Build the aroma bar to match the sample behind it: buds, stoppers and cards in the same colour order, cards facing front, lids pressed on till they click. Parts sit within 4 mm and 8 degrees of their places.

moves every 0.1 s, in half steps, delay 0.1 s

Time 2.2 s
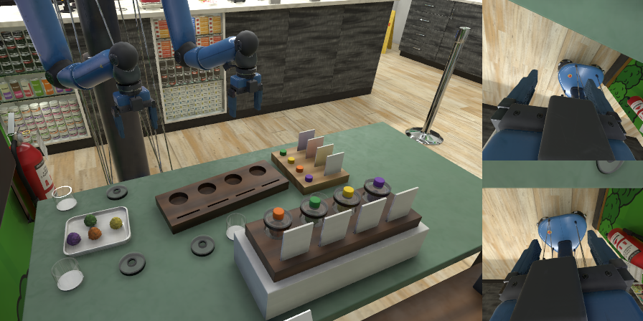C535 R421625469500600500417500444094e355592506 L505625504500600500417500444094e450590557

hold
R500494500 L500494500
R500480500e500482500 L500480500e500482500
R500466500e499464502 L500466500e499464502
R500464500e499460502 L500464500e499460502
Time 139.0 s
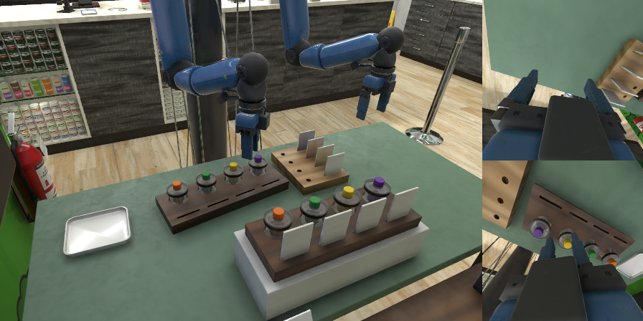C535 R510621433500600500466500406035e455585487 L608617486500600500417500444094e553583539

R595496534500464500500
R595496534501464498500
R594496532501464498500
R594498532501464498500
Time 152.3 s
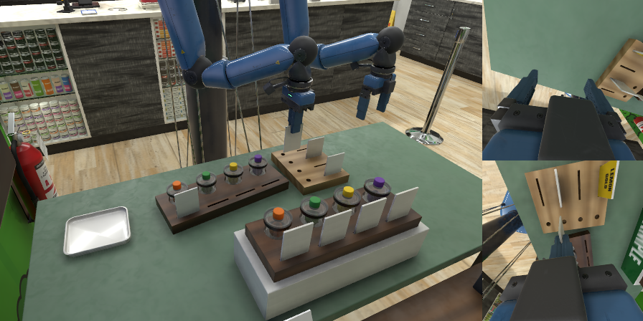C535 R539617455500600500543500410003e469583484 L608617487500600500417500444094e553583539

R452502402500496500500
R448502404
R441502406497496500500
R435502411497496500500
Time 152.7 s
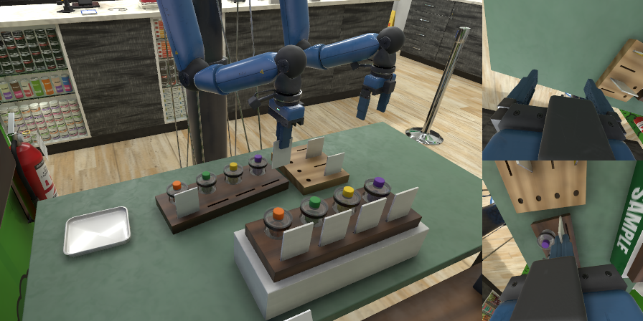C535 R527618432501600501546501411003e466582478 L608617487500600500417500444094e553583539

R427502421499496502500
R417500431499496502500
R409500442
R400502455499496502500
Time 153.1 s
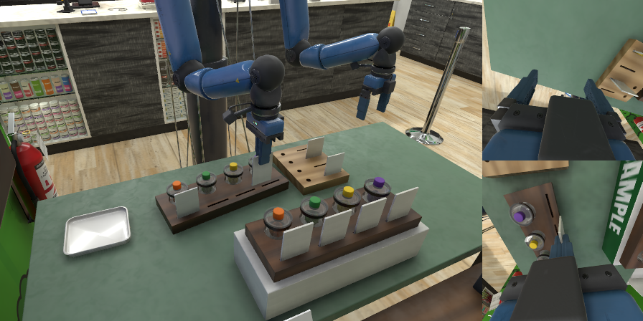C535 R513618417500600501548500412003e464582475 L608617486500600500417500444094e553583539

R402508469
R412516482499498502500
R433524491499498502500
R458530498
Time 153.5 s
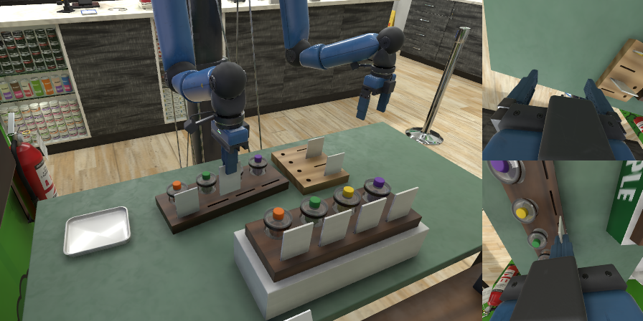C535 R492620409500600500550500413003e457583477 L608617486500600500417500444094e553583539

R480526500
hold
hold
R500500500
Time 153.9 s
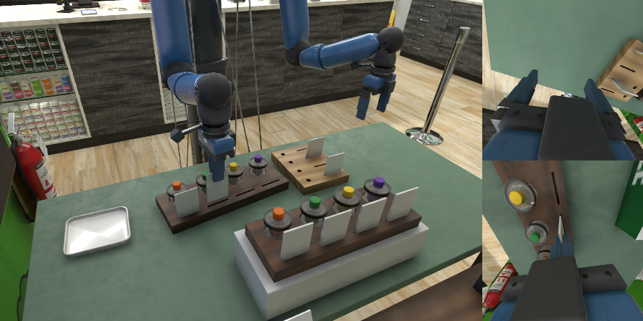C535 R486625409500600500551500414003e455584480 L608617487500600500417500444094e553583539

hold
R500504500
R500512500
R500520500
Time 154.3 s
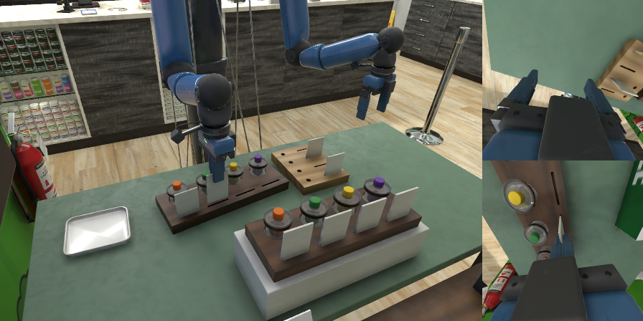C535 R486626409500600500551500414003e455584480 L608617487500600500417500444094e553583539

R500524500
R500524500
R500522500
R500516500
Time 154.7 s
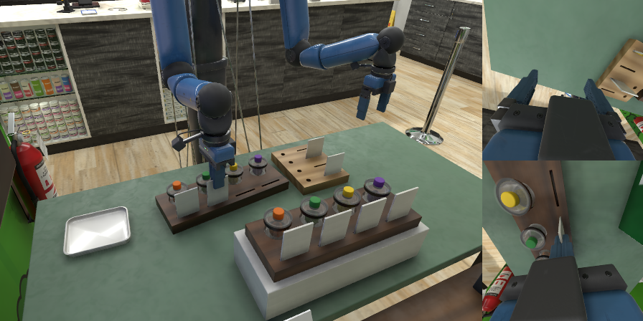C535 R486631409500600500551500414003e455584481 L608617487500600500417500444094e553583539

hold
hold
R500502500500500500519
hold
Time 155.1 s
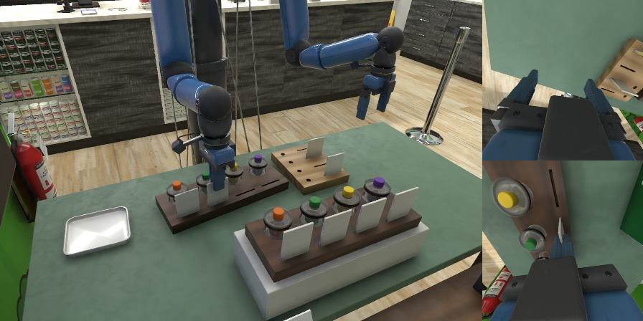C535 R486632409500600500551500414003e454584481 L608617487500600500417500444094e553583539

hold
hold
hold
hold
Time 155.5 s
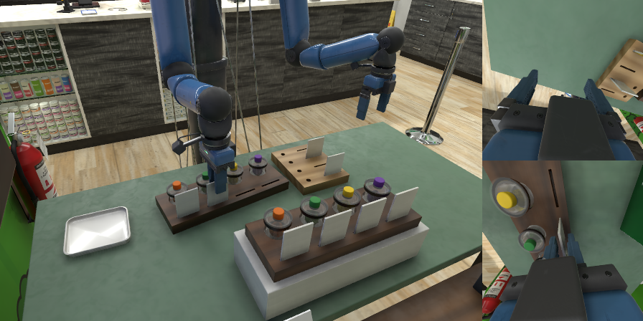C535 R486632409500600500551500414022e454584481 L608617486500600500417500444094e553583539

R499490502
R500472500
R504458501
R511454506
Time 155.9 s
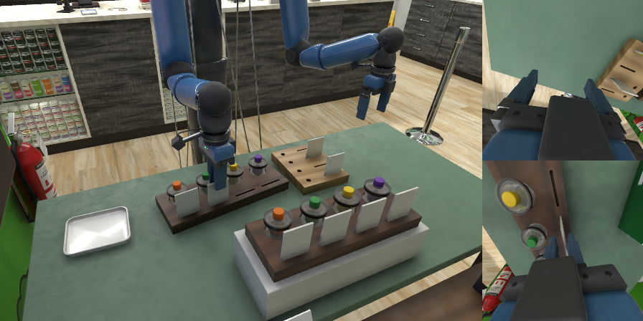C535 R486628409500600500551500414022e455584481 L608617487500600500417500444094e553583539

R526458512
R548464522500502500500
R571474530
R587484535500504500500
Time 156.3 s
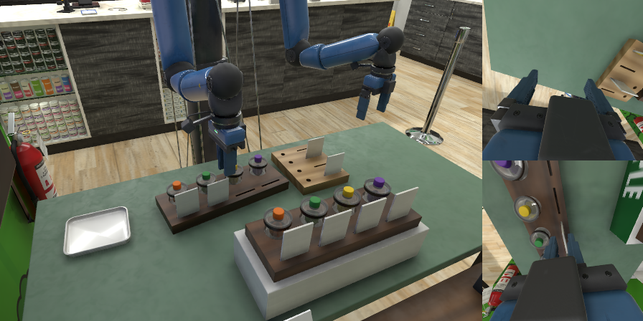C535 R497619413500600500550500413022e457584479 L608617487500600500417500444094e553583539

R595490538
R597496538501504498500
R599500536501504498500
R599500536501504498500
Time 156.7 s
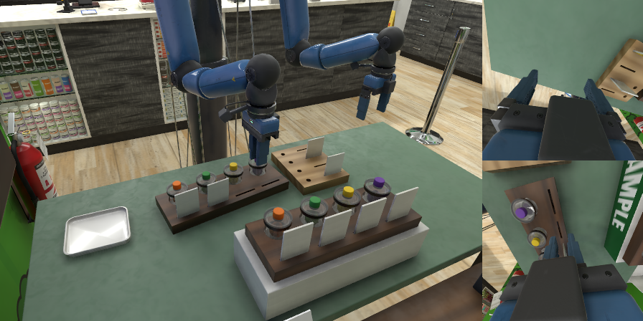C535 R518618422500600500547500412022e465582477 L608617487500600500417500444094e553583539

R599502536501504498500
R599502536501504498500
R599502536500504500500
R599502536500504500500
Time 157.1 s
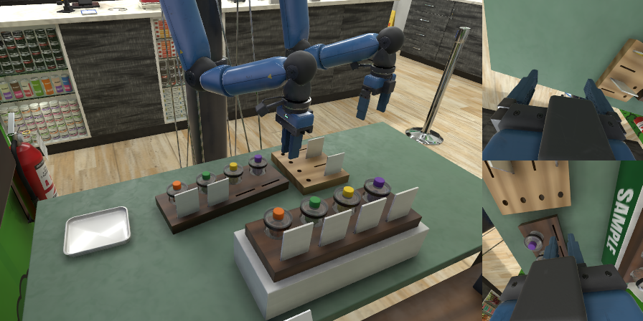C535 R537618429499600500545500411022e473580475 L608617486500600500417500444094e553583539

R596502537501504498500
R597504538500504497500
R591510536500504497500
R581516533501504498500
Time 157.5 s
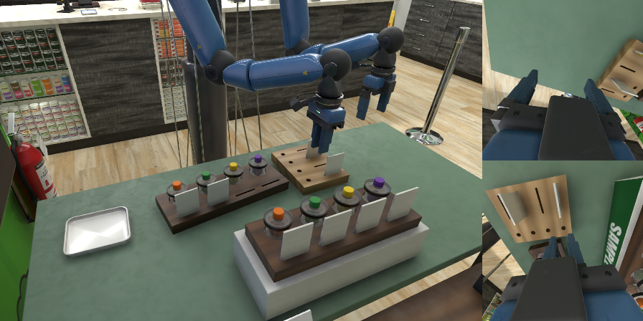C535 R558620437499600500542500409022e486575473 L608617487500600500417500444094e553583539

R563522526
R541526519
R520522510
hold
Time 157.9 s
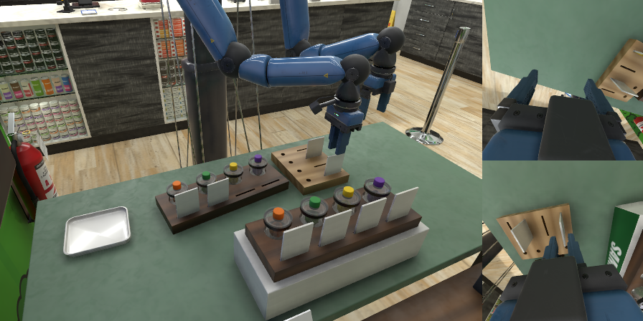C535 R570625442499600500541501409022e496569473 L608617487500600500417500444094e553583539

R500500500
hold
hold
R500518500
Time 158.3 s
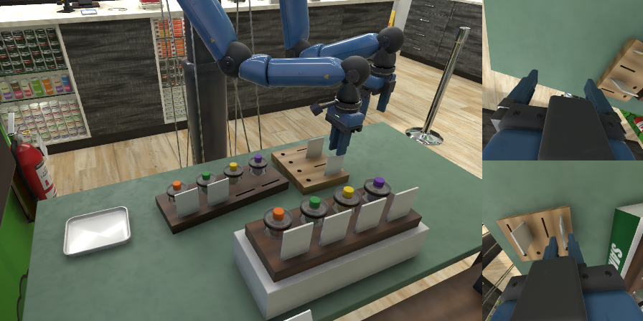C535 R571625442500600500541500409022e497569473 L608617487500600500417500444094e553583539

R500536500
R498538499
R498530499
R500516500
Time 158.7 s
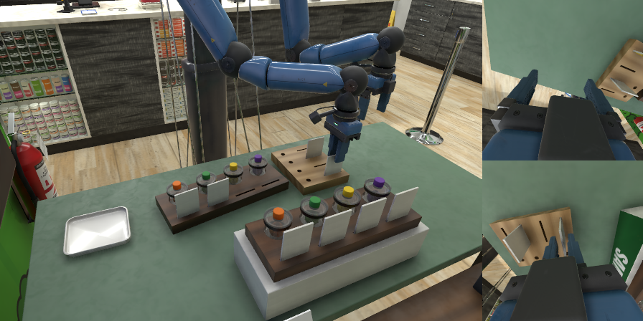C535 R571632442500600500541500409022e497569473 L608617487500600500417500444094e553583539

hold
hold
hold
R499500502500502500478
hold
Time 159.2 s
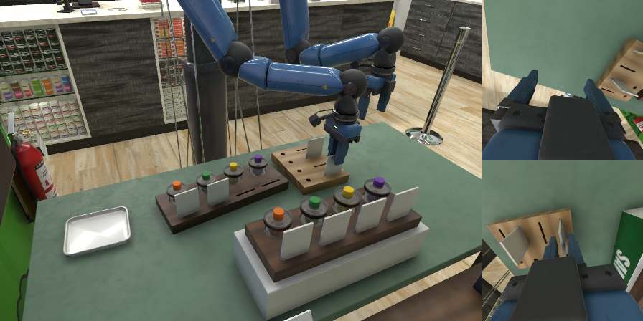C535 R571633442500600500540500408022e497569473 L608617487500600500417500444094e553583539

hold
hold
hold
hold
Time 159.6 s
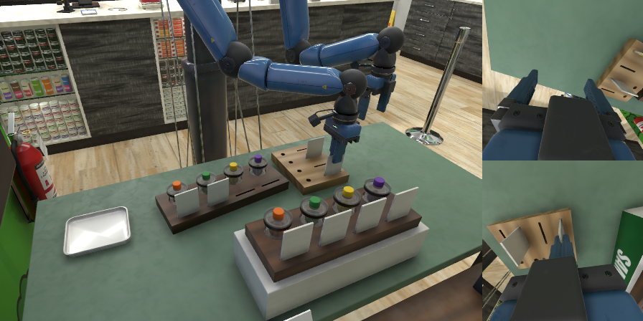C535 R571633442500600500540500408004e497569473 L608617487500600500417500444094e553583539

R500488500
R498470499
R497456498
R492450497500498500500
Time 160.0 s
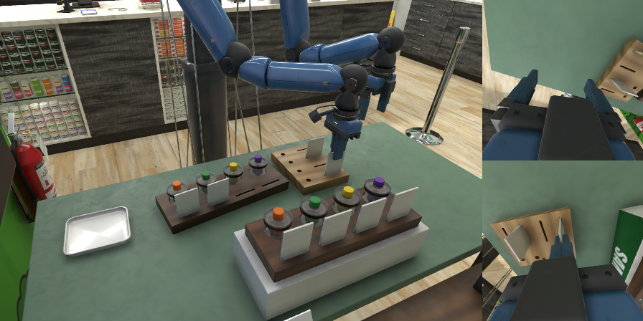C535 R570628442500600500540500408003e496569473 L608617487500600500417500444094e553583539

R477452490
R455460480499498502500
R429470470499496502500
R409478467500494500500
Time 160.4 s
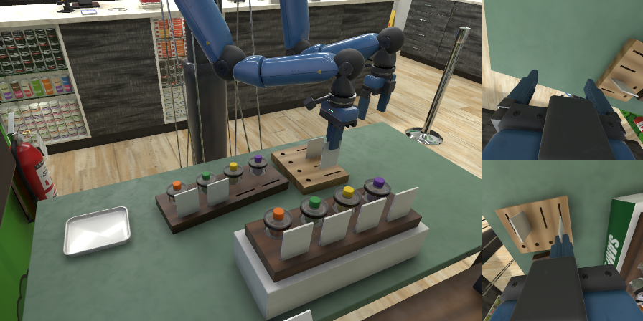C535 R564619439500600500541499409003e493572473 L608617487500600500417500444094e553583539

R397486466
R393492465502496501500
R393496468500494503500
R393500468499494502500
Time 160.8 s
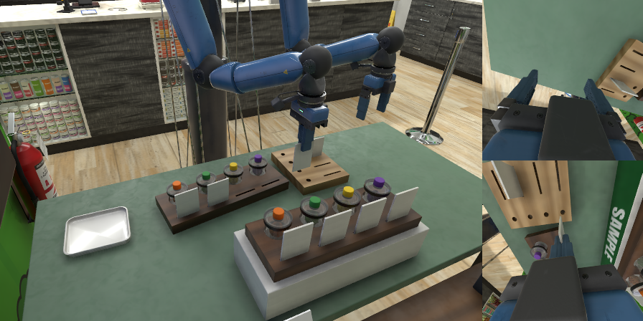C535 R538616430501600500545500411003e475579474 L608617486500600500417500444094e553583539

R393504468499494502500
R393506468499494502500
R399514470499494502500
R408522472
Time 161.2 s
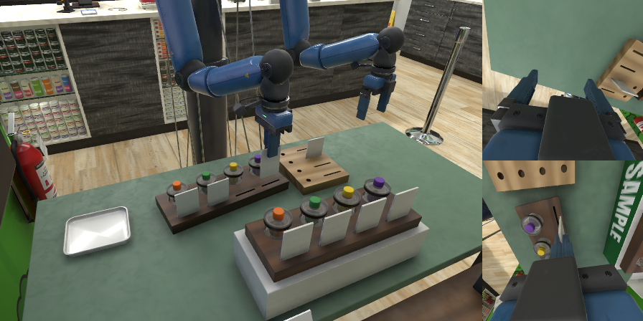C535 R518617424501600500549499413003e465582478 L608617487500600500417500444094e553583539

R429530478502496501500
R457534487
R481528492
hold
